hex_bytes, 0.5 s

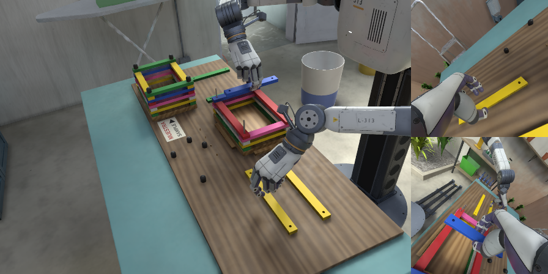R 87 568 954, 0 100 0, 38 0 -93, 19, tips 15 30 124, 24 64 125, 6 64 125, -10 42 56, -22 42 51. L 98 691 628, 0 100 0, 93 0 38, 36, tips 14 -21 124, 24 -72 125, 6 -72 125, -10 -40 66, -22 -40 60. Base. Camera 756, -6 63 78, 99 10 0

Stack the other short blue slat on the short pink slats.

7D7C49902800800800F4A8008008008008008008008008008008008008008008008008008008008008009F0800800800800800800800800800800800800800800800800800800
